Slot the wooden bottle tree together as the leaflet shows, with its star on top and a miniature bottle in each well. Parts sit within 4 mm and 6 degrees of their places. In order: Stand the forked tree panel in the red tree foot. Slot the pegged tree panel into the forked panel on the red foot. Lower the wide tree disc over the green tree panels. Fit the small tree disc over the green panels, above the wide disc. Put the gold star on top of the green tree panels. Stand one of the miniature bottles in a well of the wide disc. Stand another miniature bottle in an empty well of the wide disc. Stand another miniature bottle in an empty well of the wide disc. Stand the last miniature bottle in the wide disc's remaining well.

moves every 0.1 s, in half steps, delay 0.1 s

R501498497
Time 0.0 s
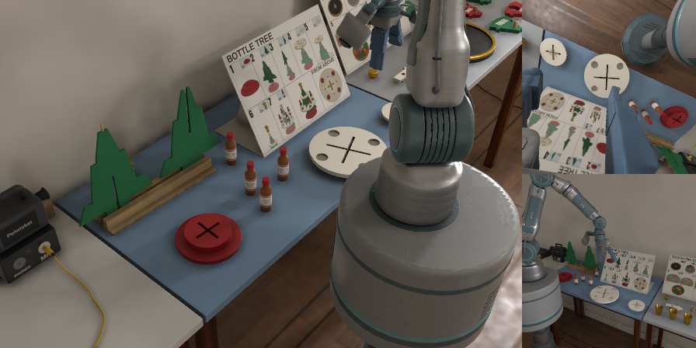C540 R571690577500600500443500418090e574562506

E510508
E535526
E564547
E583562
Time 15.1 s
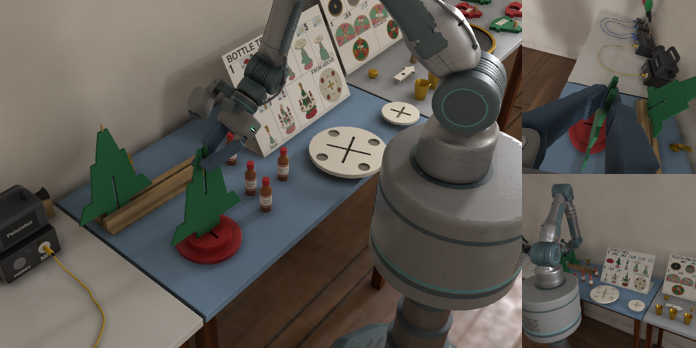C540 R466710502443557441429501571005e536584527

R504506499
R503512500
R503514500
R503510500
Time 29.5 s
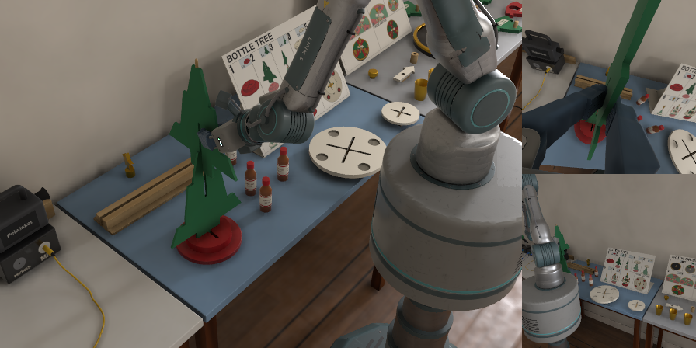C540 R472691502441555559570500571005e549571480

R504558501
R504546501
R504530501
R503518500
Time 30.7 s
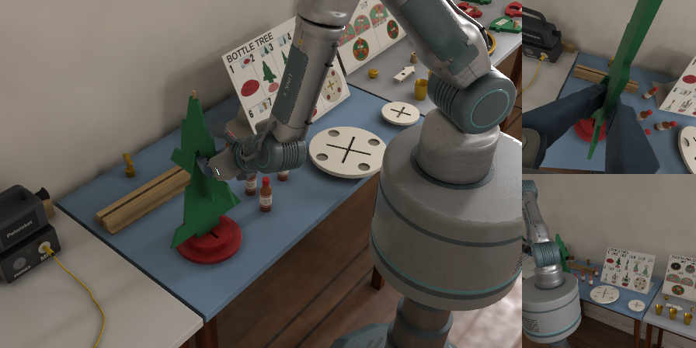C540 R471704502443558558571498571005e540578476

R504520502
R503528503
R503536503
R504540504497500500500
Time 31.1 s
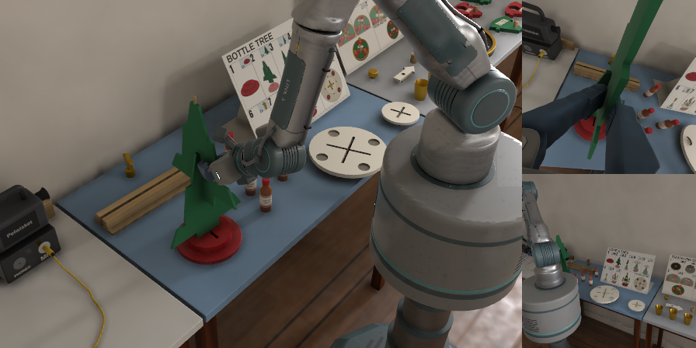C540 R472708502444559558571498571005e538580476

R507544504
R506546503
R504546501497498500500
R503544503
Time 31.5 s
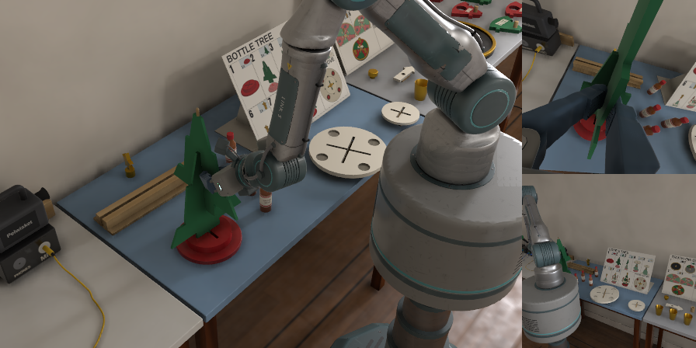C540 R472716502443558558571499571005e532586474

R504542504
R503532503
R501522501
hold
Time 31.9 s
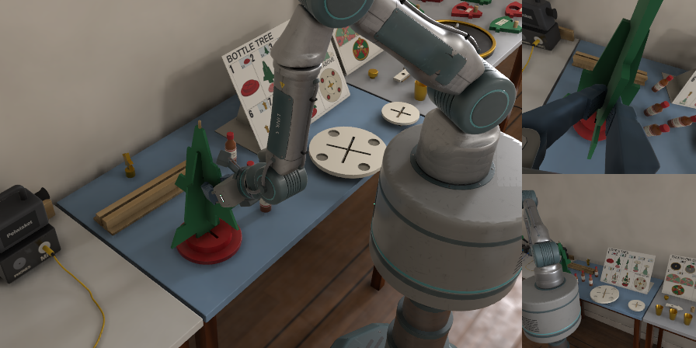C540 R473723503442559557570500571005e527592472

hold
hold
R504510501
R504514501
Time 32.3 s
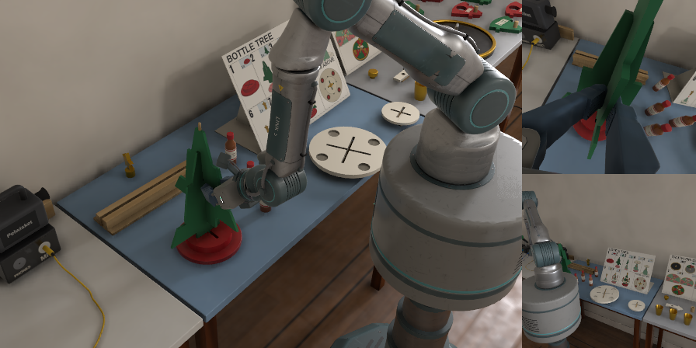C540 R473724503442559557570500571005e526593472

R504520501500502497500
R503526500
R501526501
R501524501
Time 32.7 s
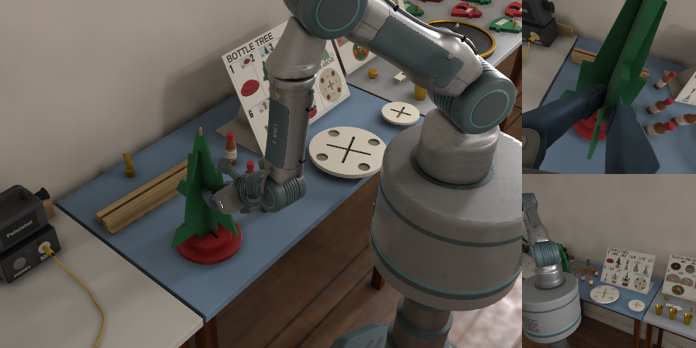C540 R473728503443558558571500570005e524597471

R503518503
R501512501
hold
hold
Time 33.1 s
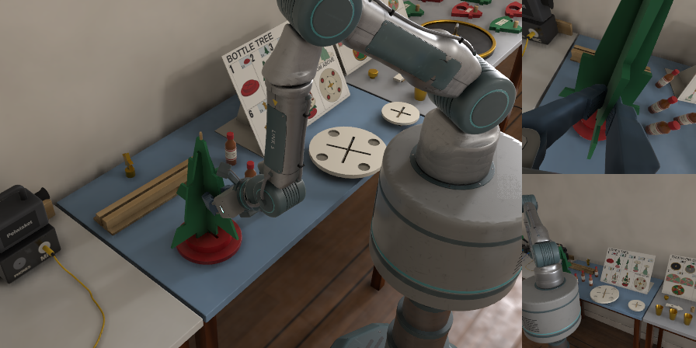C540 R473730503443559558571500570005e523598471

hold
R503508503499498496500
R503510503
R504510501
R504510501500498497500
R504512501
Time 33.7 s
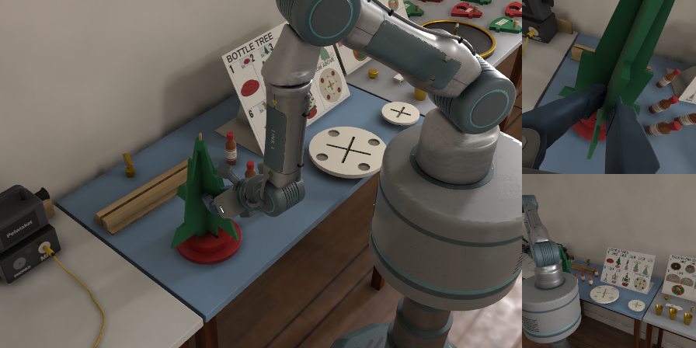C540 R473731503443559557571500571005e522599471

R503516500
R503516500
R501512501
R501512501
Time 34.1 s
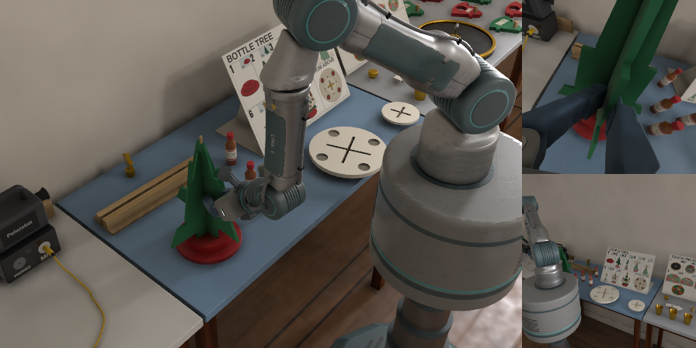C540 R473733503443559557570500571005e521600470

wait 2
R503508503
R504508504500500494500
R506506506501500493500
hold
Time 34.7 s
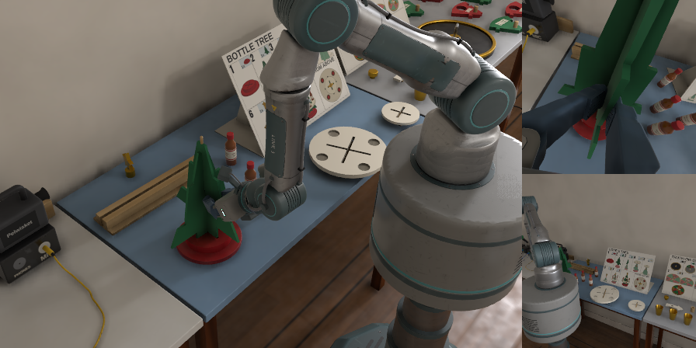C540 R473733503443559557570500571005e521601470

R506506506
hold
R504508504
R503510503500500497500
hold
R501512501497500497500
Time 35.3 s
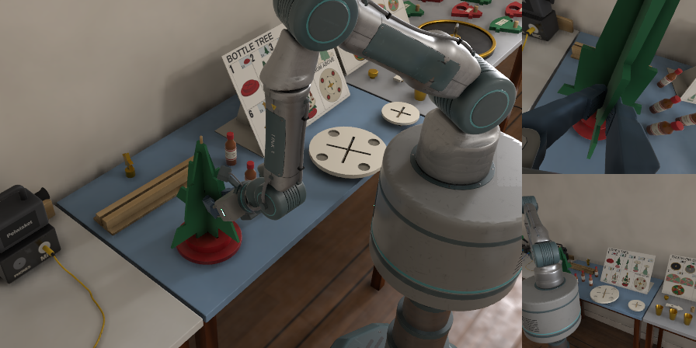C540 R473733503443559557570499571005e521600470

hold
hold
hold
R501508504501500496500
R503506506
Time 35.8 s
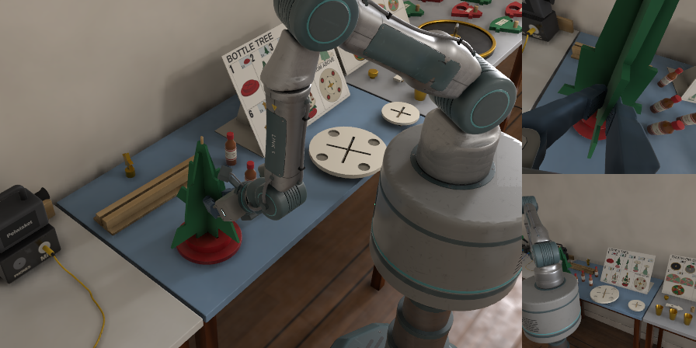C540 R473733502442559557570500571005e521600470

R504506507501500493500
hold
hold
hold
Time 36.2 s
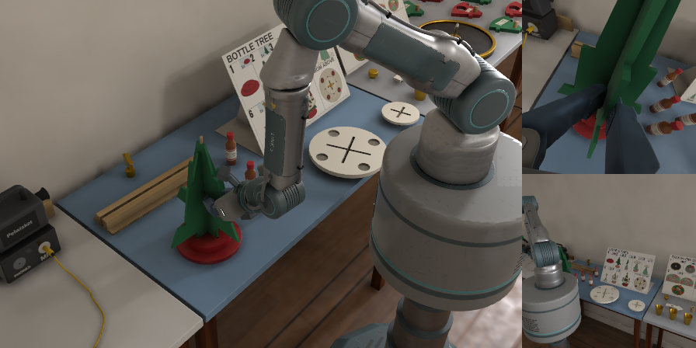C540 R473733503443560557570499571005e521600471

R506506503
R504508502501500499500
R501508501500500500500
R501508501
hold
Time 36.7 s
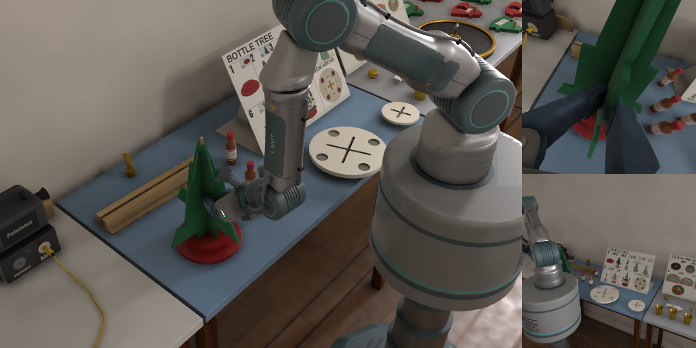C540 R473733503443559557570499571005e521601470

hold
hold
R501510501499500499500
R501516501
R501520501500500497500
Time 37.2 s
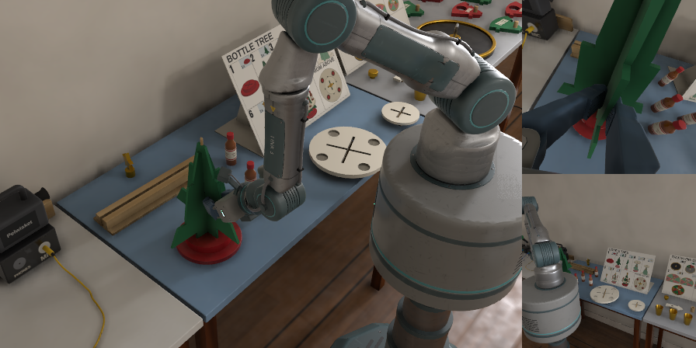C540 R473734503443559557570500571005e521601470

R501522501
R503522500
R503520500
R501516501
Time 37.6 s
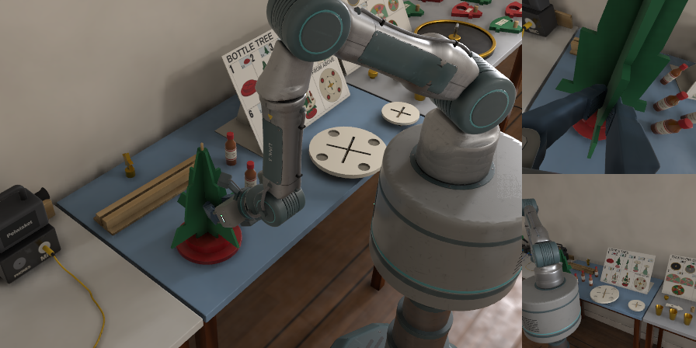C540 R473738503443559557571500571005e519604470

R501512501499500496500
R501508501
R501504501
R501498501
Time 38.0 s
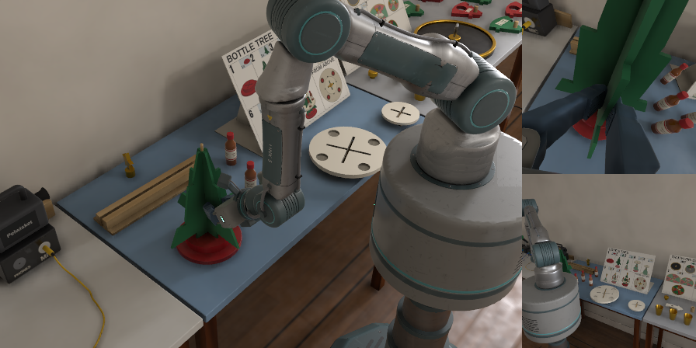C540 R473738503443559557571500571005e518605469

R503494500
hold
hold
hold
R504496501500500500515
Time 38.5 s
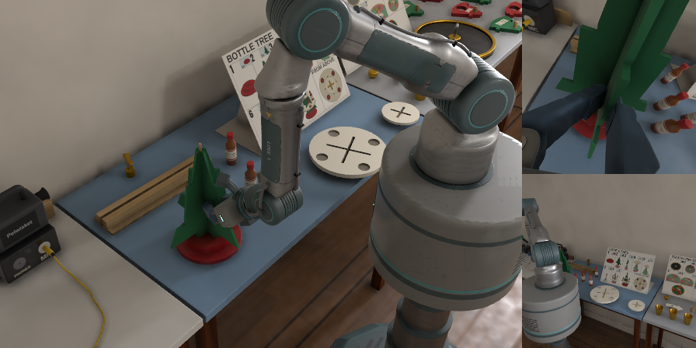C540 R473738503444561557571499571005e519604470

hold
hold
hold
hold
hold
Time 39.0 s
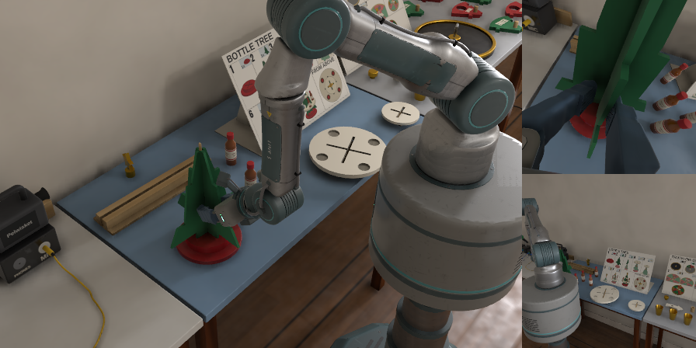C540 R473737503444561557571499571021e519604470

hold
R504496501
R506496503
hold
hold
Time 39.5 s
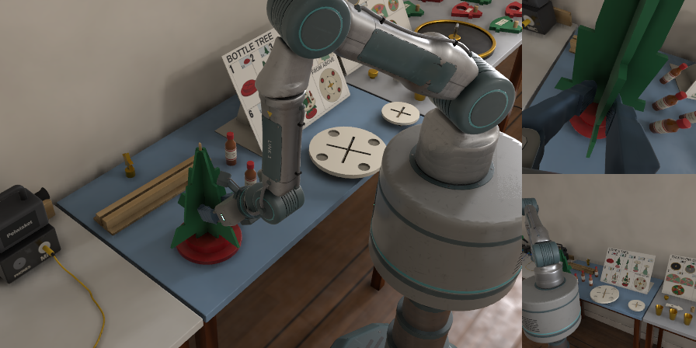C540 R473737503444561557571499571021e519603470

hold
R521478482
R543458464
R557442453501502501500
R564442463503508500500
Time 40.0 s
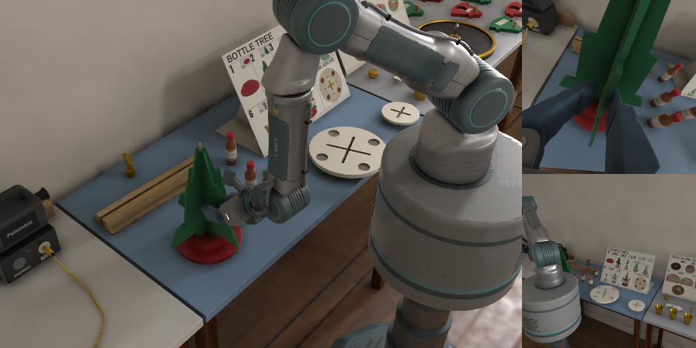C540 R479732498444561557571499571021e527596465

R576458509507526490500
R586482558513546482500
R593502583514558477500
R596512585510562474500
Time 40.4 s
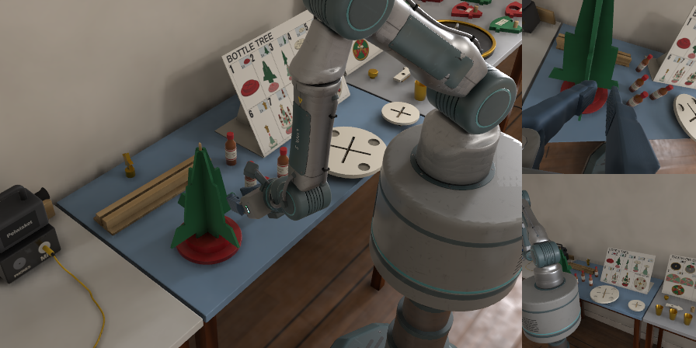C540 R493724500459560569582491557021e532591463

R597514578506562474500
R599516571504562473500
R597516561501564472500
R593516555497564471500
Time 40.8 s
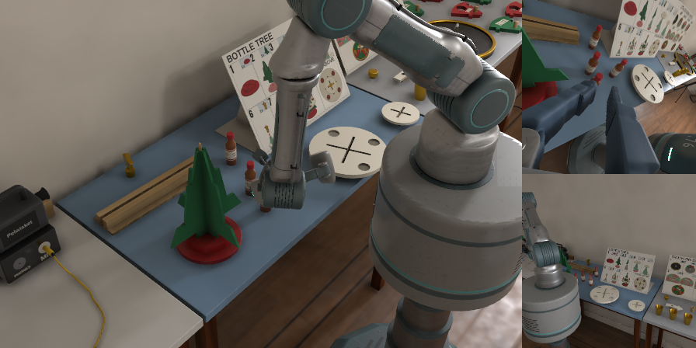C540 R513728517505559580595472515021e525595471

R588512552495562473500
R584510549492562476500
R579508544490562478500
R573506542486562479500
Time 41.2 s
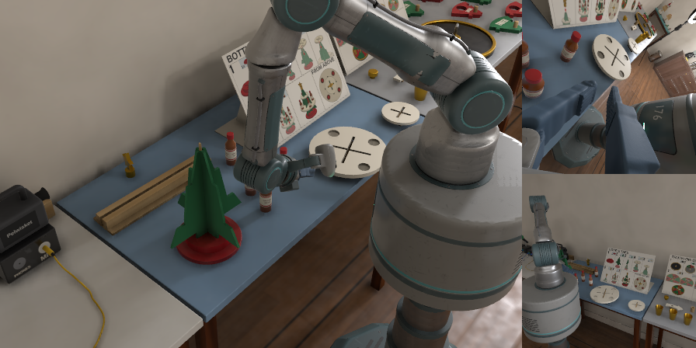C540 R532731528551556565584453474021e517601489

R567504541484560480500
R565502539483560483500
R562500537481560487500
R557500537481560491500
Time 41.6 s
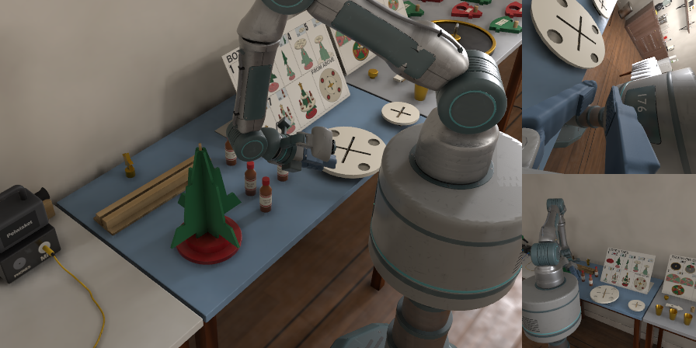C540 R548732538584551521553436445021e516607524

R555502534480562492500
R552502533479562495500
R547502535479560499500
R544504534479560501500
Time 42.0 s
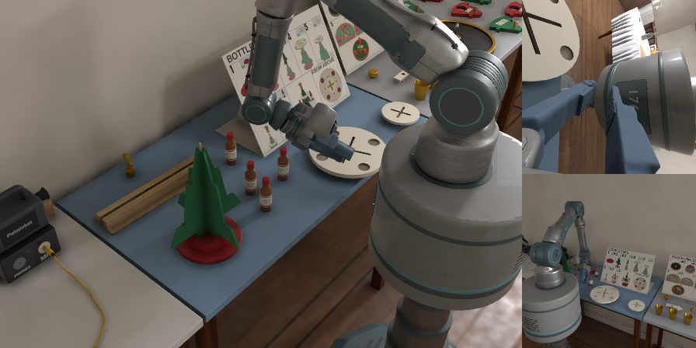C540 R557733545586546479525425438021e524611546

R542506533481562504500
R540506534483562505500
R537506534485562508500
R534508535486562510500
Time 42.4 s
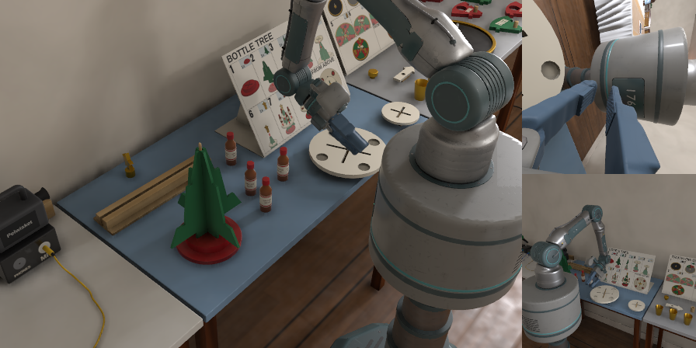C540 R566734553564541436498417445021e543616572

R533510536487562511500
R533510536489562511500
R530510537493562513500
R529510538494562515500
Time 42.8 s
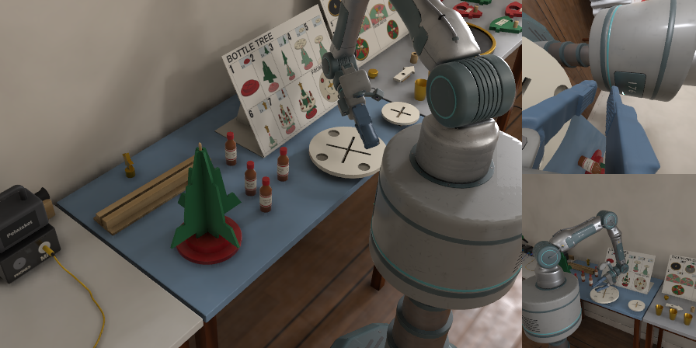C540 R574737562518536408480410461021e577624592

R527510539496564516500
R528510540497564514500
R527510541499562515500
R526510544501562515500
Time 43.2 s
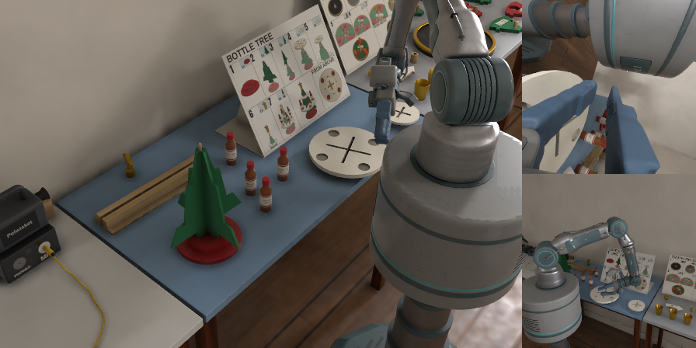C540 R580739571469532411475406475021e604630597

R525510548502564514500
R529512550501564513500
R533514553505564512500
R535520556504564510500
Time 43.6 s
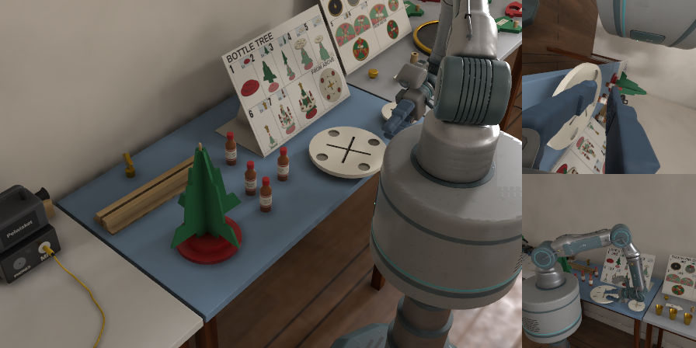C540 R585742581432528432476404485021e623634595

R534528551504558508500
R532534541504548505500
R517536525504532502500
R505532510502516501500
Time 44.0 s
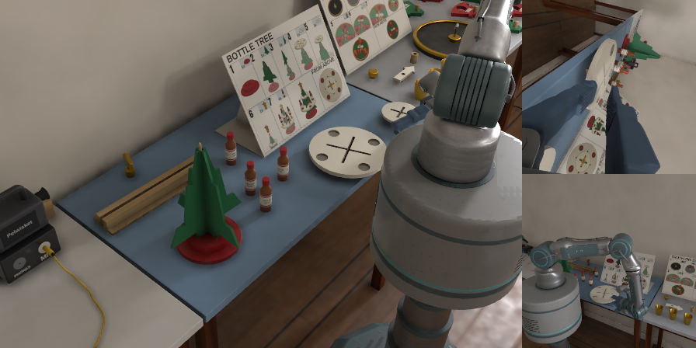C540 R592748593409524467477403493021e642641590

R501522504500508500500
R500512500
R501504498
hold
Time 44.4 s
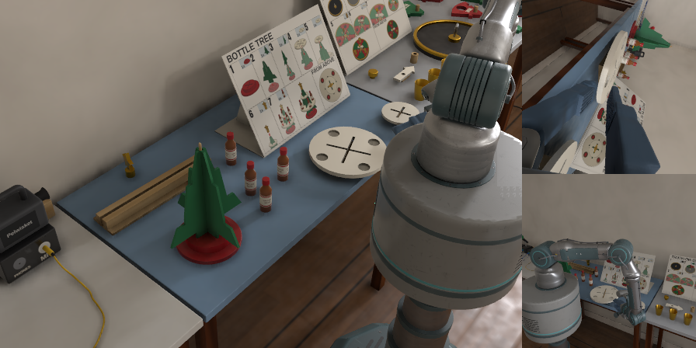C540 R593754595406524475477403494021e645646590

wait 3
R499498496
R497498495
hold
hold
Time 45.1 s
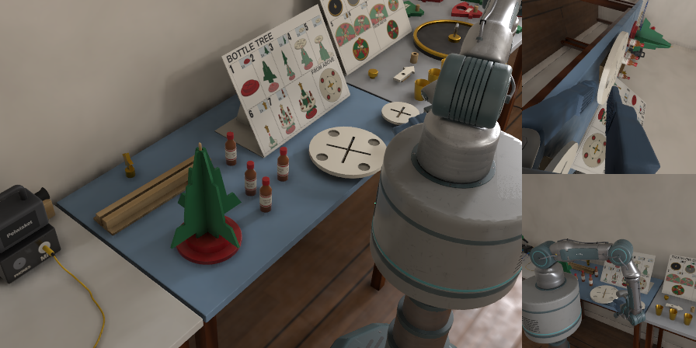C540 R593754594406524475477403494021e645646590

hold
R481508493
R464518489
R462516488
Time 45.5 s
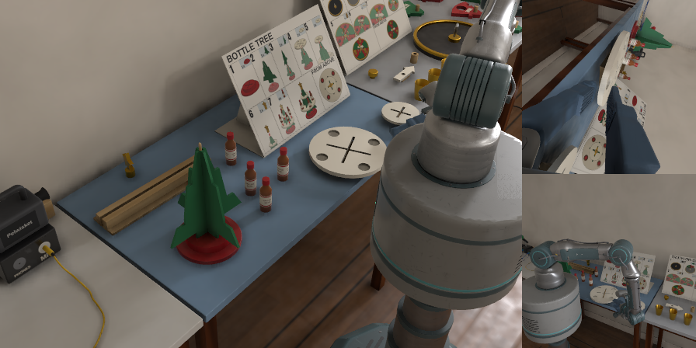C540 R590756593406524475477403494021e644646591

R470506490
R466500487
R460498487
R457498489
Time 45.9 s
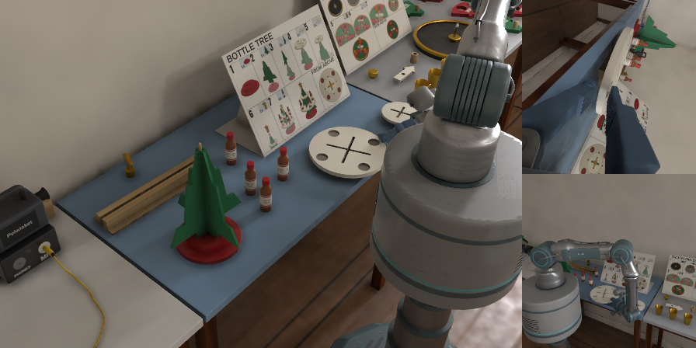C540 R582757591406524475477403494020e639648593

R464498488
R472498489
R481498493
R491498496
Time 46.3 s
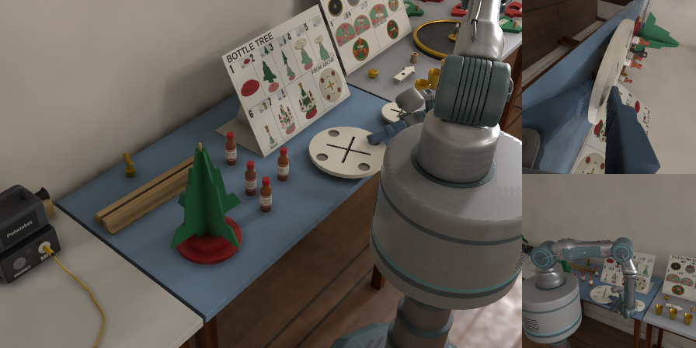C540 R575757589406524475476403494020e634647595

hold
hold
R501498498500500500480
hold
hold
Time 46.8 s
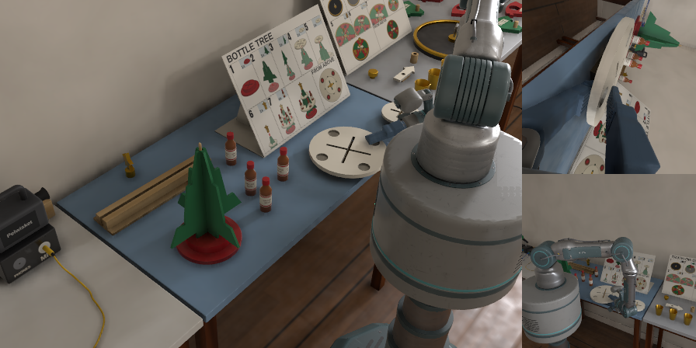C540 R574757589406524475476403494018e633647595

hold
hold
R501490498499500502500
R501482498498500508500
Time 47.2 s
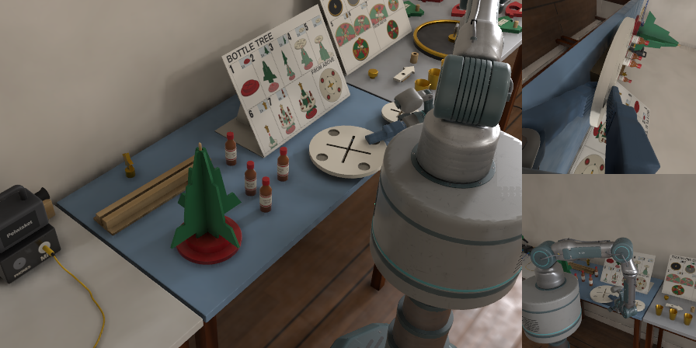C540 R574757589406523475478403495014e633648595

R501472498496500514500
R501466496495500517500
R501460496495500519500
R501456496495500519500
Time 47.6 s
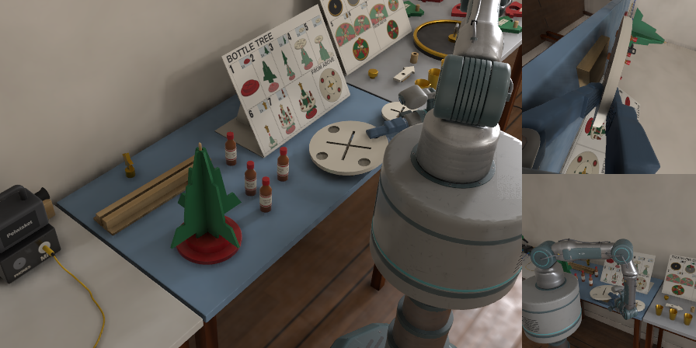C540 R574750589404509474491400498011e634650595

R501462498496500515500
R501474498497500512500
R499484498
R499490496499500504500
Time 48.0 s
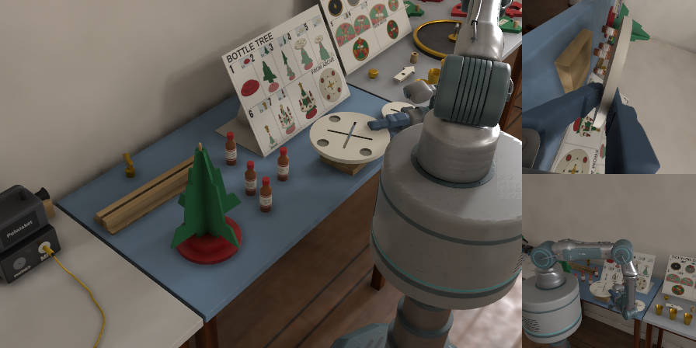C540 R574745589403501474498400501011e634650595

hold
hold
R501496498
R501496498499500504500
hold
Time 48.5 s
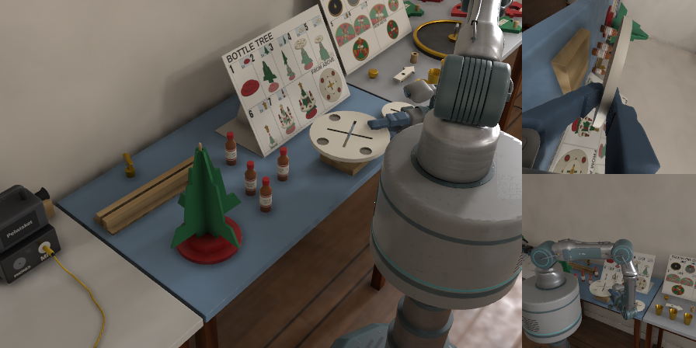C540 R574744589403501474499400501011e634649595

hold
R499472504500502500500
R496446514501504498500
R490426524500510498500
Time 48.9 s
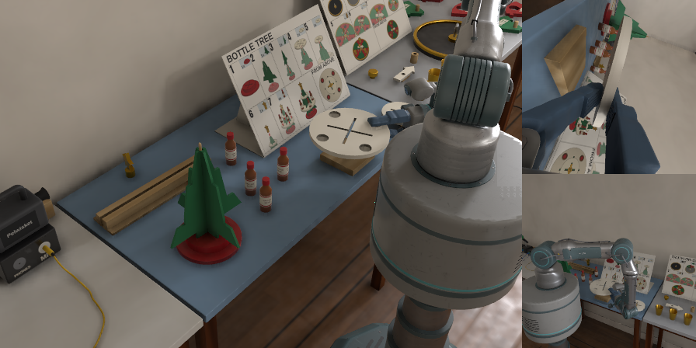C540 R574739591403501475499400501011e634644594

R483414537500516498500
R474402544500520498500
R468396545500522498500
R462394539500524498500
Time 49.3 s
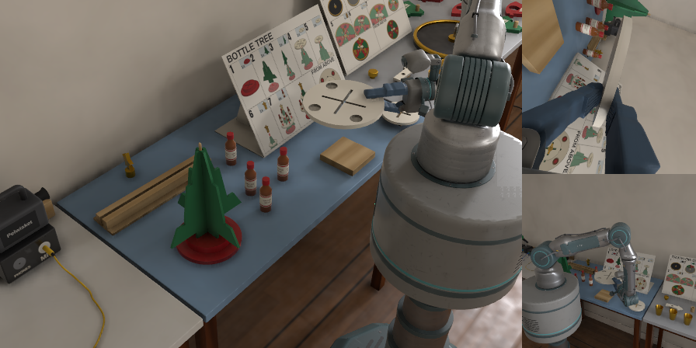C540 R569722599401504488496400501011e631629592

R457394532500524500500
R451394518500522504500
R446398500500520508500
R445410480500514508500
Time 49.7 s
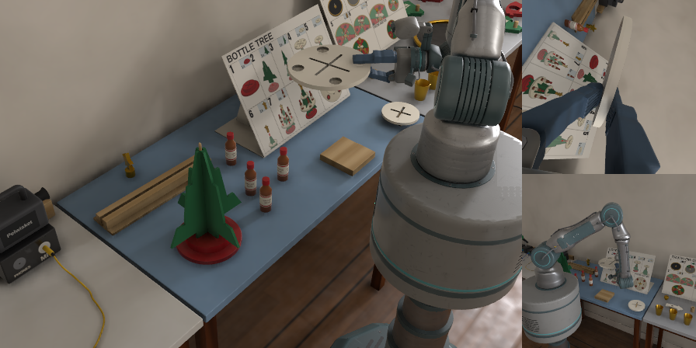C540 R557697605400505508496400502011e619601582

R447426466501508508500
R456444463501502510500
R467460464
R483478478501498506500
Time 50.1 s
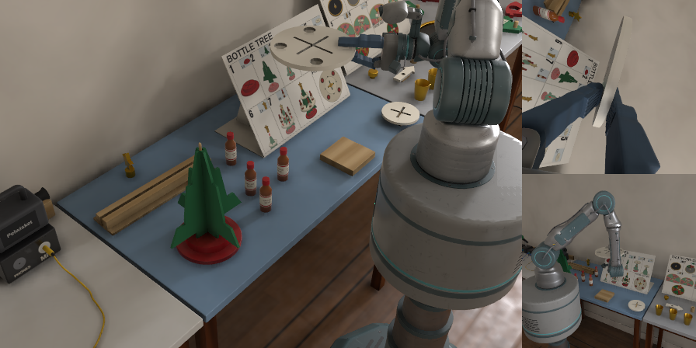C540 R547685598401500511500400502011e611591576

hold
R502496496
hold
hold
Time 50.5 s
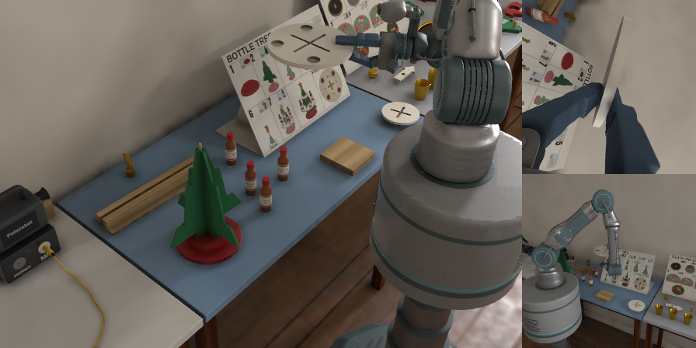C540 R547684597401499511501400501011e611591576

B500505500
B499514500
B499523500
B498532500
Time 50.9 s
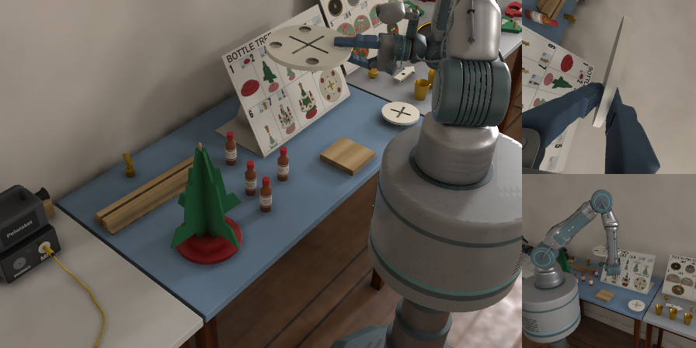C540 R545684594401499511501400501011e609591574

B498541500
B497549500
B497556500
B497561500
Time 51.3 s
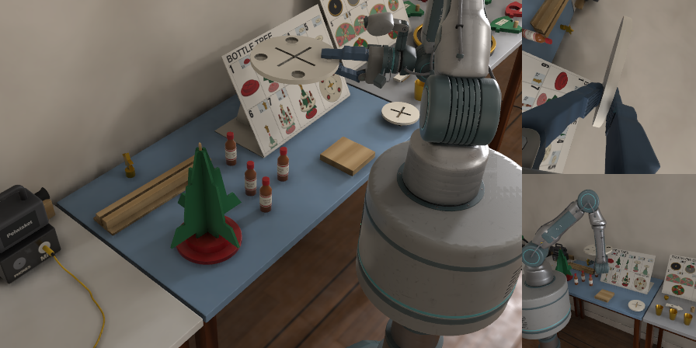C540 R533684575401499511501400501011e597591553

B496564500
B496567500
B496568500
B496568500
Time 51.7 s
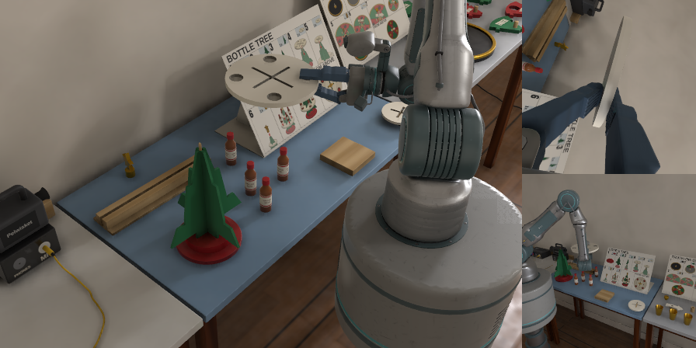C540 R520684553401499511501400501011e586591535

B496566500
B497564500
B497559500
B497553499
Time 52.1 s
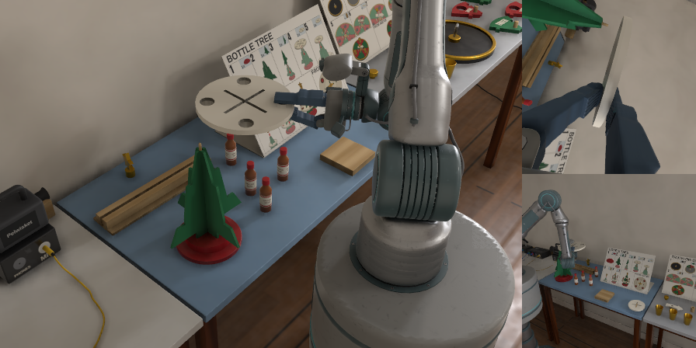C540 R505684529401499511501400501011e571591511

B497546500
B498539500
B499530500
B499521500
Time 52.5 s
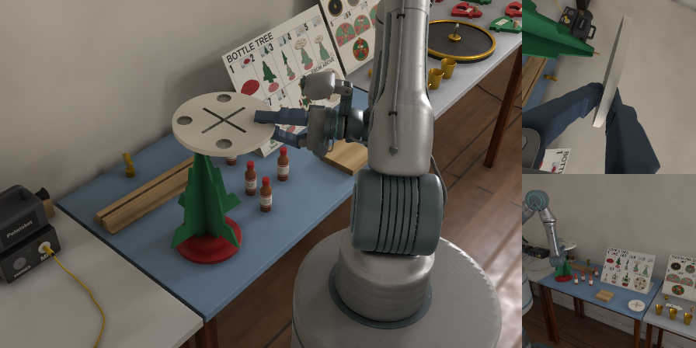C540 R495684513401499511501400501011e560591493

R502498500 B499511500
hold
hold
hold
